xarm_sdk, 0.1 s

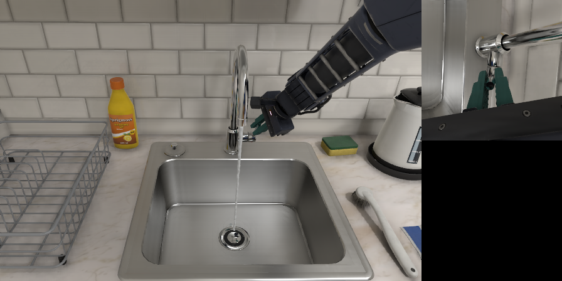R 862 308 111, 51 39 -77, 73 27 62, 11. Camera 57 452 584, 84 -1 -54, -1 -100 1
arm.set_servo_cartesian([862.0, 307.6, 110.5, 140.9, -8.7, 117.1])
arm.set_gripper_position(88)

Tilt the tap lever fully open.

arm.set_servo_cartesian([859.0, 307.8, 108.6, 140.0, -5.5, 119.3])
arm.set_gripper_position(73)
